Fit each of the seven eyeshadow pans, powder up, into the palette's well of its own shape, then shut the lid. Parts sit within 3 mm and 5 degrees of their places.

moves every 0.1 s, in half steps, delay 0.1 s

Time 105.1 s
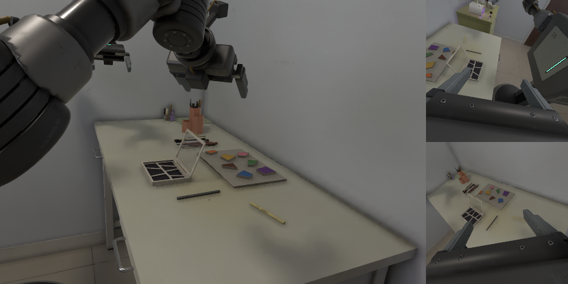C517 R503522409527556578594501467110e453515312 L413524524534549420409497459110e341530599

hold
R500496500 L500494500
R500482500e500482500 L500482500e500482500
R500464500e500464500 L500466500e500466500
R498450499e502454501 L498452499e500454500
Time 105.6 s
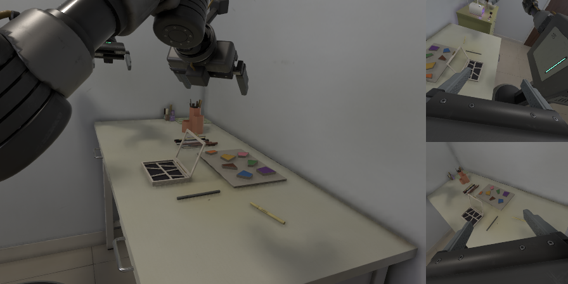C517 R503519409527556578594501467110e453514312 L413522524534549420409496459110e342529599

R498448499e503454502 L498448499e504452501
R500450500e502452501 L500448500e503452499
R502452501e502452501 L502450501e502452501
R500454500e500454500 L500454500e500454500
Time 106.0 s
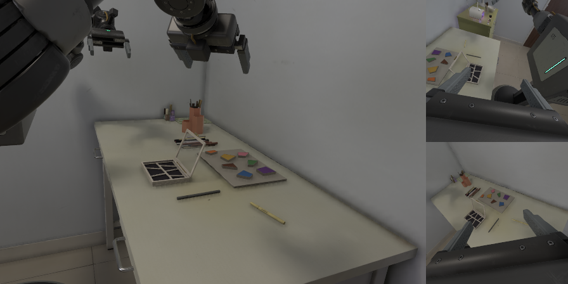C517 R503508409527556578594501467110e453504313 L413511524534549420409496459110e342519599

R498462499e497458498 L500462500e496460499
R500476500e495468494 L500476500e491468499
R500490500 Le496486499
L500500500
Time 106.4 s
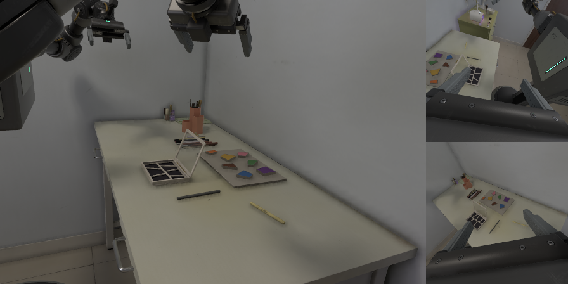C517 R503501409527556578594501467110e453496312 L413504524534549420409497459110e342510599

hold
hold
hold
B500500497
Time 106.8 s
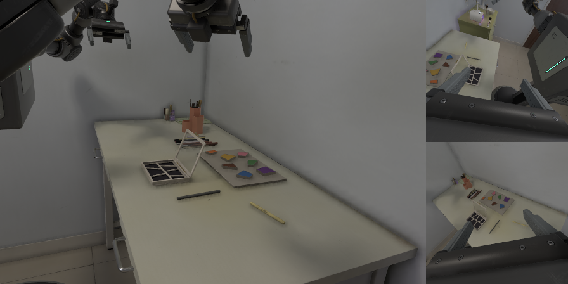C517 R503502409527556578594501467110e453496312 L413504524534549420409497459110e341510599

B500500487
B500500472
R501500496 B500500457
B500500445
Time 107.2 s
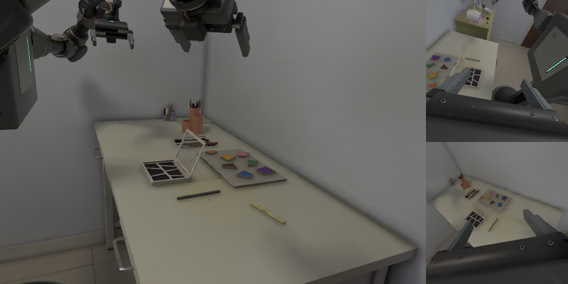C517 R501501404530556577593501463110e448496309 L416504522531549418407497463110e347510599

R499500494 L501498496 B500500435
B500500429
L501500498 B500500425
R498500499 B500500427
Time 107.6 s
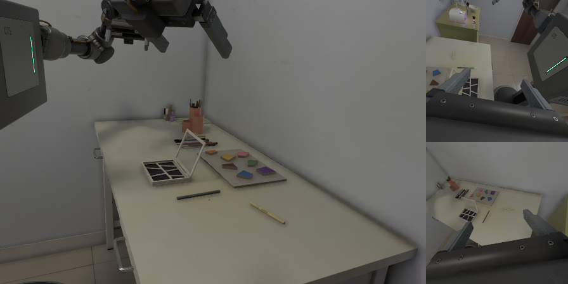C517 R491502372545556569583501445110e422496293 L433504506513549414402497483110e377510597

B500500430
B500500439
B500500450
R502498504 L499500504 B500500463
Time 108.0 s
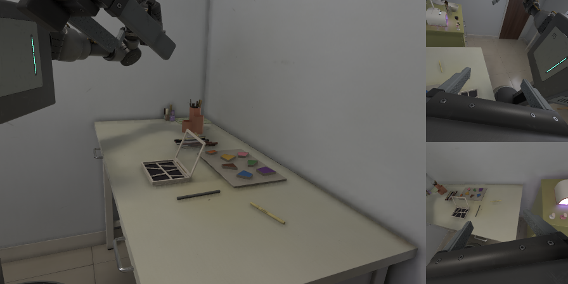C517 R475502346558556559571501430110e391496281 L444504488496549413400497502110e409510588

B500500479
R502500504 L499500504
R502500504
hold
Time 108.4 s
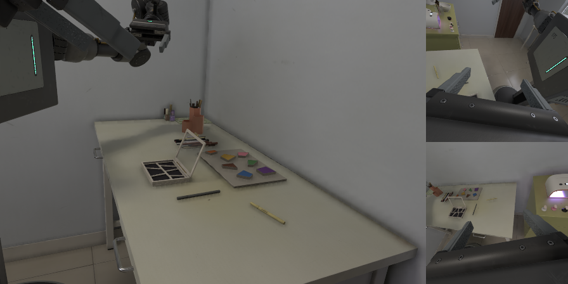C517 R470502339561556556567501426110e380496279 L447504484491549413400497508110e420510584

hold
hold
L508510506
L520524516500498500500
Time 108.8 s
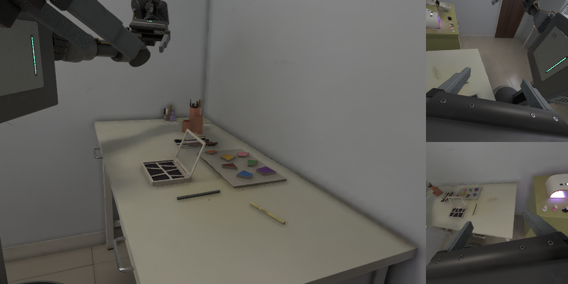C517 R471502340561556556567501426110e381496279 L447504484492549413400497508110e419510584

L539550534503494499500
L556572549506488499500
L570588558511478498500
L578600563517468500460
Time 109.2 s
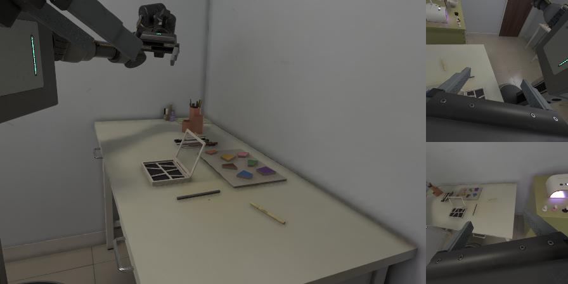C517 R471502340561556556567501426110e381496279 L456516492497551414400497502110e415512586

L581604566522462500460
L583608567523458501460
L583608567524456504500
L582608568524454504460
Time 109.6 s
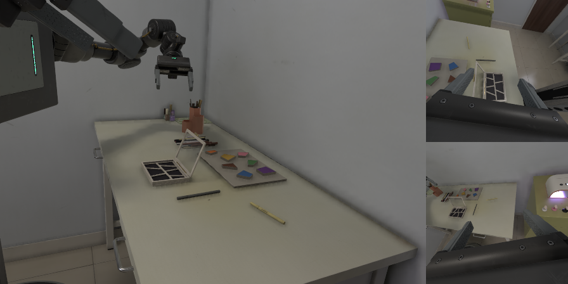C517 R471502340561556556567501426110e381496279 L471535504515561422402497479096e410514588

L579608569523454506466
L579608569523454506500
L577610568523454509500
L574610566519456511500
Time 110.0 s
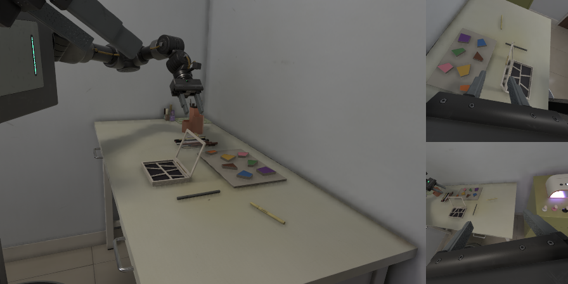C517 R471502340561556556567501426110e381496279 L489561520535575444416498446048e410519587

L571610563516464509500
L565608557513472506500
L551596545509482504500
L536580529505490503500
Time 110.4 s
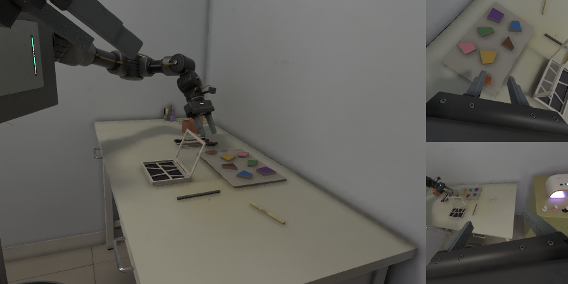C517 R471502340561556556567501426110e381496279 L502583533541582460431499428048e416527582

L521554515
L509532504
L503514499
L502508501
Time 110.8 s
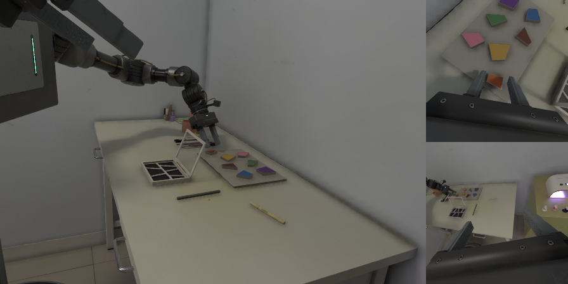C517 R471502340561556556567501426110e381496279 L506594536541583462432499426048e419532579

hold
hold
hold
hold
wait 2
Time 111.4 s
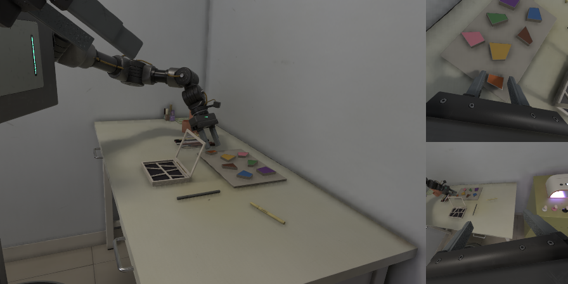C517 R471502340561556556567501426110e381496279 L506595536541583462433500426048e419533579

L501498498
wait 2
L498500499
hold
L500504500
